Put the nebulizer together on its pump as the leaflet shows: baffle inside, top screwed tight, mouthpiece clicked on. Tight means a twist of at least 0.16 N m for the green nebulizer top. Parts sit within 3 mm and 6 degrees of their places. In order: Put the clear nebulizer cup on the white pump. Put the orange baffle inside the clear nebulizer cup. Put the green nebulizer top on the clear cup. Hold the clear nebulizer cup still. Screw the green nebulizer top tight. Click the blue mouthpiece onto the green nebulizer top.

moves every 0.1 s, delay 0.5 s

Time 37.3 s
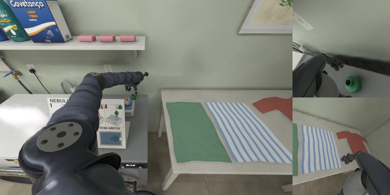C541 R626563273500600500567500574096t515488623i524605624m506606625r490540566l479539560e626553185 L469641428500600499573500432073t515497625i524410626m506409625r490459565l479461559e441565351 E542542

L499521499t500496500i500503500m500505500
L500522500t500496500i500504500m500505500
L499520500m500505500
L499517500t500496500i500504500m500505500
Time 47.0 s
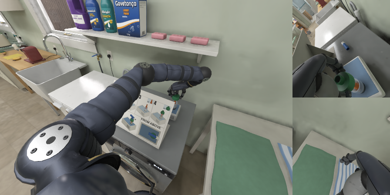C541 R623566278497600503567500574089t515494624i524596626m506600625r490540566l479539560e626555188 L548612383500600500589500455041t515485624i524428625m507428625r490458556l478458551e496552346 E542542

R470528542511502510500t500510500i500495500m500495500r500500499e493525525
R471529543511502510500t500497500i500502500m500501500r500500501e491525525
R471529543511502510500m500501500e489527525
R470529542511502510500t500495500e486530525
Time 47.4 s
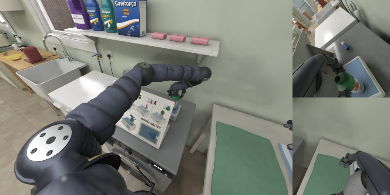C541 R612577295483597516569500572075t515502624i524591626m506593625r490540566l479539560e626562197 L548612383500600500589500455041t515485624i524428625m507428625r490458556l478458551e496552346 E542542

R471529542512502509500e482532525
R471530543512503510500e479532525
R470530543511503510500
R470530543511502510500
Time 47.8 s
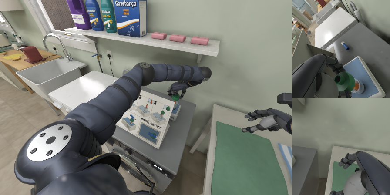C541 R598589314470590532571499570066t515507625i524588626m506589625r490540566l479539559e623573208 L548612383500600500589500455041t515485624i524428625m507428625r490458556l478458551e496552346 E542542

R470530543511502510500
R471530543511503510500
R471530543511503509500e463528524
R471530542511503509500e461524524
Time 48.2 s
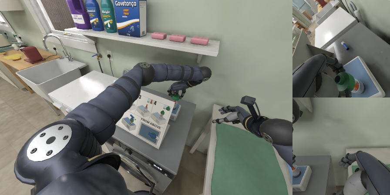C541 R585601333459578547574499568071t515504625i524589626m506590625r490540566l479539559e615586219 L548612383500600500589500455041t515485624i524428625m507428625r490458556l478458551e496552346 E542542

R474527538510502508500e460520522
R479522532508502507500e463516519
R485516523506502505500e471511514
R490511515504502503500
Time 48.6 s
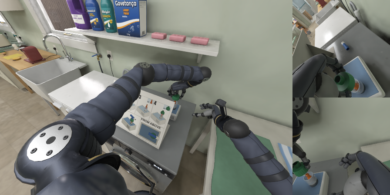C541 R572613352449563559576500565071t515504625i524589626m506590625r490540566l479539559e602600230 L548612383500600500589500455041t515485624i524428625m507428625r490458556l478458551e496552346 E542542

R496506507502501502500
hold
hold
Lt500486498i500506499m499507498r500499500
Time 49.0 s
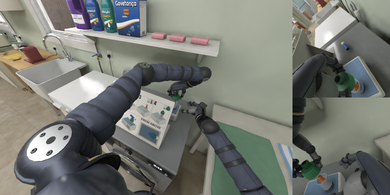C541 R561623367444549567577500564071t515504625i524589626m506590625r490540566l479539559e586608240 L548612383500600500589500455041t515485624i524428625m507428625r490458556l478458551e496552346 E542542

hold
hold
R497503505t500504500i500496500m500495500
R492506510e493497510
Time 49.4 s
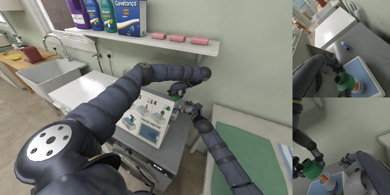C541 R559625370444545569578500563071t515504625i524589626m506590625r490540566l479539559e581610242 L548612383500600500589500455041t515485624i524428625m507428625r490458556l478458551e496552346 E542542

R488508513t500504500i500496500m500495500e492493514
R487509514t500504500i500496500m500495500e491491515
R486510515t500504500i500496500m500495500e489491516
R488510515i500496500m500495500e488491517
R490508512t500504500i500495500m500495500e490492513
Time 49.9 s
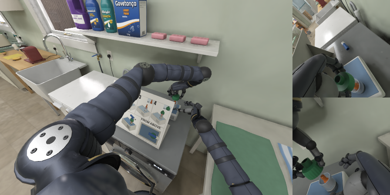C541 R558626372444545569578500563067t515505625i524587626m506587625r490540566l479539559e580610243 L548612383500600500589500455041t515485624i524428625m506428625r490457556l478458551e496552346 E542542

R493505508t500504500i500495500m500495500e493494509
R497502504t500504500i500495500m500495500e497496505
Rt500504500i500495500m500495500e501497503
R500500500t500504500i500494500m500495500e503497502
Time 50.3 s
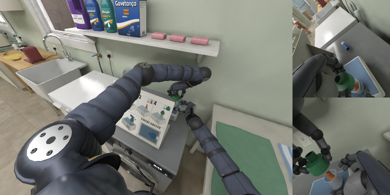C541 R552630378444545569578500563057t515510625i524583626m506581625r490540566l479539559e576606250 L548612383500600500589500455041t515485624i524428625m506428625r490457556l478458551e496552346 E542542

Rt500504500i500494500m500495500e503497502
Rt500505500i500494500m500495500
R500500500t500505500i500494500m500495500e502496501
Rt499500500i500494500m501500500e503495502
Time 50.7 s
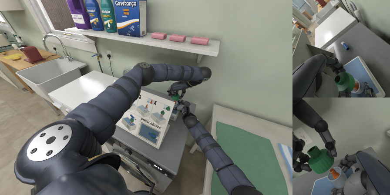C541 R550632381444545569578500563046t515514625i524577626m506575625r490540566l479539559e573604254 L548612383500600500589500455041t515485624i524428625m506428625r490457556l478458551e496552346 E542542

Rt500506499i499497499m500497499r500500499
R499500500t501518496i499493498m500492497r500500497l500500498e503497502
Rt502528492i498488496m499487495l501500497e503496502
R499501500t502529492i498486496m499486495r500500497
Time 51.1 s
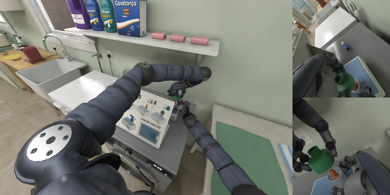C541 R550632381444545569578500563037t515518625i524570626m506570626r490540566l479539559e574602254 L548612383500600500589500455041t515485624i524428625m506428625r490457556l478458551e496552346 E542542

R500502500t502529492i498484496m500485495r500500497l501501497e502497502
R500503500r500500497e502497502
R500504500r500500497l500501498e501497502
Rm499486495r500500497l500500498e500499501
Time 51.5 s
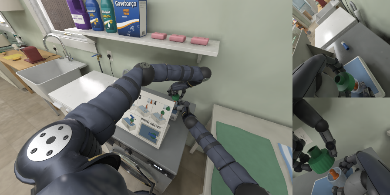C541 R550633381444546569578500563034t515520624i524569626m506569625r490540565l478539558e575601255 L548612383500600500589500455041t515485624i524428625m506428625r490457556l478458551e496552346 E542542

hold
Ri498485495r500501497l500501498
hold
L500501501
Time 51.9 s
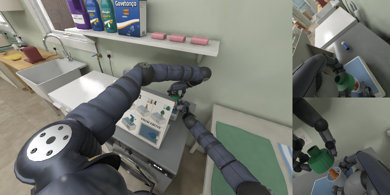C541 R550633382444545569578500563033t516520624i524568626m507568625r490540561l479540555e576599256 L548612383500600500589500455041t515485624i524428625m506428625r490457556l478458551e496552347 E542542

Rr500501499l500501499 L500507501
L500514500
L500518500
Rr499501499 L500518501
L500516501
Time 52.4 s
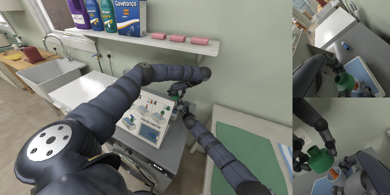C541 R550633382444545569578500563033t516520624i524568626m506568625r490541557l478541552e576599256 L548612383500600500589500455041t515485624i524428625m506428625r490457556l478458551e496552346 E542542

L500513501
L500509500
L500507500
hold
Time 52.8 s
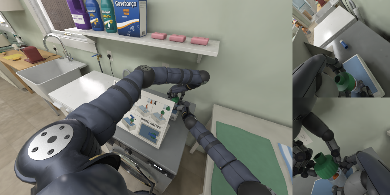C541 R550633382444545569578500563033t516520624i524568626m506568625r490542557l478542551e576599256 L548618383500600500589500455041t515485624i524428625m506428625r490457556l478458551e496554346 E542542

L500502500
hold
hold
L500502501500510500500
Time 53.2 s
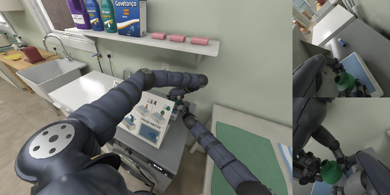C541 R550633382444545569578500563033t516520624i524568626m506568625r490542556l478542551e576599256 L548623383500600500589500455041t515485624i524428625m506428625r490457556l478458551e497558346 E542542

L500502501500521500500
L500502501500535500500e472488512
L501502501500546500500
L501502501500551500500
Re500501500 L501502501499552500500e456489511
L501502501499552500500
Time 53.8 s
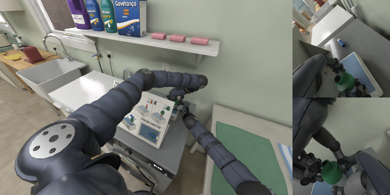C541 R550633382444545569578500563033t516520624i524568626m506568625r490542556l478542551e576599256 L548623383500600500587500450041t515485624i524428625m506428625r490457556l478458551e496558346 E542542

L501502500500552500500
L501502500500552500500e456496503
L501502500500552499500
L501501500500547499500e471497500
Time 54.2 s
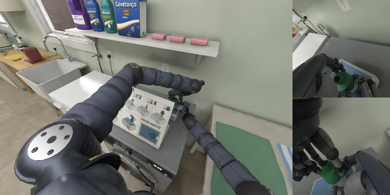C541 R550633382444545569578500563033t516520624i524568626m506568625r490542556l478542551e576599256 L548624383500600500542500409041t515485624i524428625m506428625r490457556l478458551e482554352 E542542

L500502500499542500500e481492499
R499503500500500500500 L500502499499538500500
L500502499500534499500
L500502500500531499500
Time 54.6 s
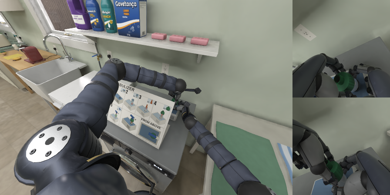C541 R550633382444545569578500563033t516520624i524568626m506568625r490542556l478542551e577599256 L549623383499600500468500405041t515485624i524429625m506428625r490457556l478458551e464550355 E542542

L500501501500529500500
Re499501499 L500501500499531500500e500525500
L500501500499534500500e504535499
L500501500500535499500e510536498
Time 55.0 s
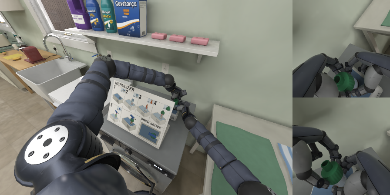C541 R550633382444545570578500563033t516520624i524568625m506568625r490542556l478542551e577599256 L549623383499600500418499443041t515484624i524428625m506428625r490457556l478458551e455548354 E542542

L500501500500539500500
L499501500500544500500
L500501499500539500500t501486498i498507498m501507498
L500501499500528500500
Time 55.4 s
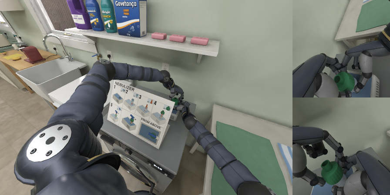C541 R550633382444545570578500563033t516520624i524568625m506568625r490542556l478542551e576599256 L549623383499600501401499485041t515485624i524429625m506428625r490457556l478458551e454554354 E542542

L500501500500516500500
hold
hold
hold
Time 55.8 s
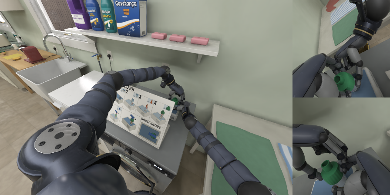C541 R550633382444545570578500563033t516520624i524568625m506568625r490542556l478542551e577599256 L549623382500600500409500541041t515484624i524428626m506428625r490457556l478458551e463565353 E542542

hold
Lt500492499i500504499m500504499
Lt500499500i500501500m500501500
Lt500501500i500499500m500499500
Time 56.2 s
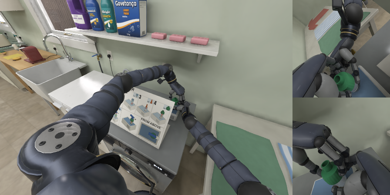C541 R550633382444545570578500563033t516520625i524568625m506568625r490542556l478542551e576599256 L549623382500600500423500564041t516485624i523428625m506428625r490457556l478458551e472566352 E542542

L499500500500498500500t500502500i500497500m500497500
L499496501500490500500t500503500i500496500m500496500
L500493502500480500500t500505500i500492500m500491500r500501501l500501501
L500494502500468500500t500504500i500492500m500492500r500502504l501502504e465491503
L499498501500458500500t499501500m500494500l500501503e461485503
L499500501500457500500r500501507l501502505
L500500500500462499500l500500503
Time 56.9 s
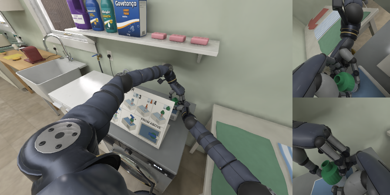C541 R550633382444545570578500563033t516520625i524568625m506568625r490542556l478542551e576599256 L549623382500600500423500563045t516487624i524427625m506427625r490457556l478458551e471566353 E542542

L500500500500465499500t500499500i500499500r500500504l500500503
L500500500499466499500r500500502l500500502e491483500
L500500500499467500500r500500502e500482501
L500500500500467500500
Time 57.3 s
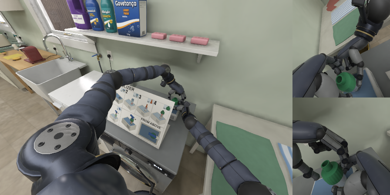C541 R550633381444545570578500563033t516520625i524568625m506568625r490542556l478542551e577599256 L549621383499600501403499524058t516491624i524418625m506418625r490459559l478459554e458562354 E542542

L501500500500466500500l500500501
L501500501500461500500
L501500501500456500500e522498502
L501500501500452500500l501501501
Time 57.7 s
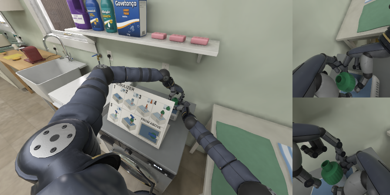C541 R550633382444545570578500563033t516520625i524568625m506568625r490542556l478542551e576599256 L549622382500600500404500471057t515490624i524417625m506417625r490459565l478460557e451556354 E542542

L501500501500448500500
L500501501500446501500e546504497
L500501501500445501500
L501500500500445501500
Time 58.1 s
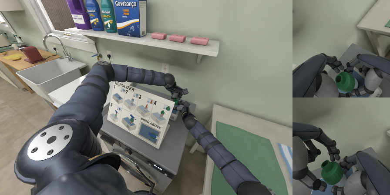C541 R550633382444545570578500563033t516520625i524568625m506568625r490542556l478542551e577599256 L549622382500600499431499427057t515490624i524417625m506417625r490459566l478460559e454554354 E542542

L500502499499445501500e550510487
L500502499499448501500
L500504499499453501500
L500504499499463501500
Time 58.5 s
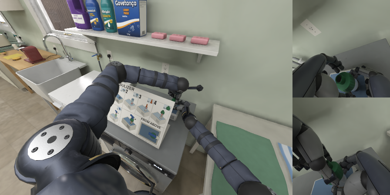C541 R550633382444545570578500563033t516520625i524568625m506568625r490542556l478542551e577599256 L549621383501600500499500400057t515490624i524417625m506417625r490459566l479461560e469554354 E542542

L499503499500474501500
L499502500500486500500
L500501500500495500500
hold
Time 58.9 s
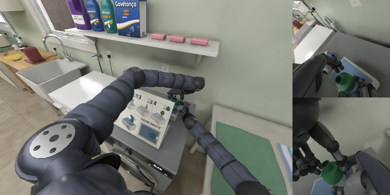C541 R550634382444545570578500563033t516520625i524568625m506568625r490542556l478542551e576599256 L549622383501600500570500429057t515490624i524417625m506417625r490459566l479461560e489559349 E542542

hold
hold
hold
L499501501
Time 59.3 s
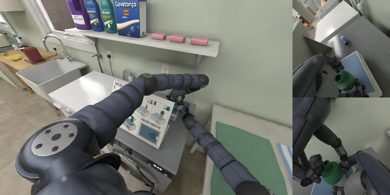C541 R550633382444545570578500563033t516520625i524568625m506568625r490542556l478542551e576599256 L549623382500600500593500463057t515490624i524417625m506417625r490459566l479461560e499563344 E542542

L499501502
hold
hold
L500500500t500497500i500503500m500502500
Lt500495500i500505500m500505500
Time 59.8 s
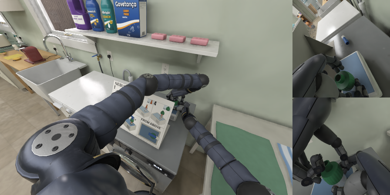C541 R550633382444545570578500563033t516520625i524568625m506568625r490542556l478542551e576599256 L549623382500600500593500464057t515490624i524417625m506417625r490459566l479461560e500563344 E542542

Lt500495500i500505500
L500500501500501500500t500495500i500505500m500505500
Rt500529491m499487496r500501500 Lt500496500i500505500m500505500
L500500500500502500500t500496500m500505500
L500500500499509500500t500501500i500499500m500501500
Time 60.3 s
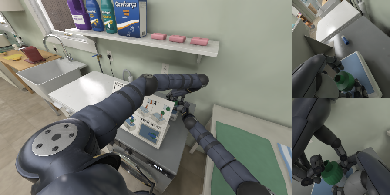C541 R550633382444545570578500563033t516520625i524568625m506568625r490542556l478542551e576599256 L549623383500600500593500464055t515488624i524418625m506418625r490459566l479461560e499563344 E542542

L500501500499519500500t500491499i500504500m500504499r500500499l500500499e484493509
L500501501500533500500t501481496i499509498m500508497r500500497l500500497
L500500501500545500500t502474494i499513498m500512496
L500500501500551499500m500512496r500500497l501500497
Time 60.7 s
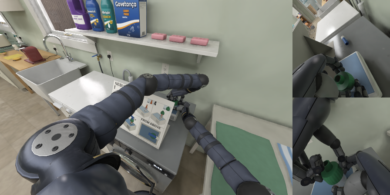C541 R550633382444545570578500563033t516520624i524568625m506568625r490543556l478542551e576599256 L549623383500600500593500463044t515484624i524424625m506424625r490459566l479461560e499563344 E542542

L500500501500551499500t502475494i499514498m500514497r500500497l501499497e455488513
L500500501500551500500
L500500500500552500500r500500497l500500498
L500500500500552499500t502474493i498512497m500512496r499500497l500500498e455494505
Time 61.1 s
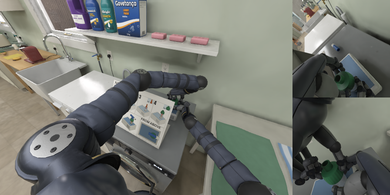C541 R550632382444545570578500563033t516521624i524568625m506568625r490543556l478542551e576599256 L549622383499600500573500432041t515481624i524425625m506425625r490460564l479461558e492559348 E542542

L500500500499551499500
L501500500499548500500r500499497l500499498
L501500500500546500500e475494500
L500500500500542499500
